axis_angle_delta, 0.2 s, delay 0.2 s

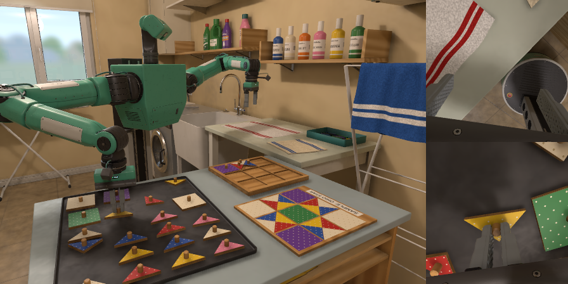R 389 -564 28, -1 0 -100, -68 -73 1, 11. L 406 411 222, 0 0 -100, 0 -100 0, 110. Base. Camera 1021 -1093 439, -48 84 -26, 87 50 -1

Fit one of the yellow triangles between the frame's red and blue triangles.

right position: 0.1 0.0 1.9; gripper: 0.0
left position: 0.0 0.0 0.0; rotation: -0.37 -0.93 -0.05 0.1
base: 0.0 0.0 0.0
